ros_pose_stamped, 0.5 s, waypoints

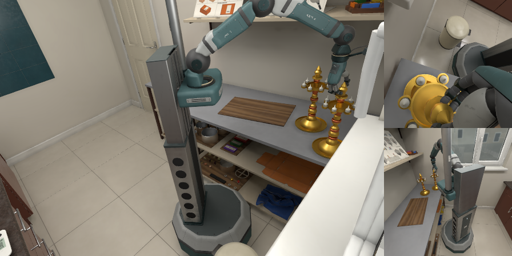R 697 23 354, 53 30 -80, -69 -39 -61, 30, tips 15 24 124, 22 69 125, 4 69 125. Base. Camera 244 -1036 865, -21 82 -53, 98 15 -15
pose: {position: {x: 0.6973, y: 0.0226, z: 0.3541}, orientation: {x: -0.819, y: 0.476, z: -0.162, w: 0.275}}
gripper: {position: 0.0295}
thumb: {thumb_x: 0.0155, thumb_y: 0.0244, thumb_z: 0.1238}
index: {index_x: 0.0220, index_y: 0.0693, index_z: 0.1249}
middle: {middle_x: 0.0039, middle_y: 0.0686, middle_z: 0.1254}
base: {forward: 0.0000, left: 0.0000, turn_left: 0.000}

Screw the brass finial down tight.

pose: {position: {x: 0.6972, y: 0.0232, z: 0.3550}, orientation: {x: -0.774, y: 0.547, z: -0.183, w: 0.259}}
gripper: {position: 0.0401}
thumb: {thumb_x: 0.0151, thumb_y: 0.0183, thumb_z: 0.1240}
index: {index_x: 0.0219, index_y: 0.0754, index_z: 0.1251}
middle: {middle_x: 0.0037, middle_y: 0.0755, middle_z: 0.1256}
base: {forward: 0.0001, left: 0.0000, turn_left: -0.001}
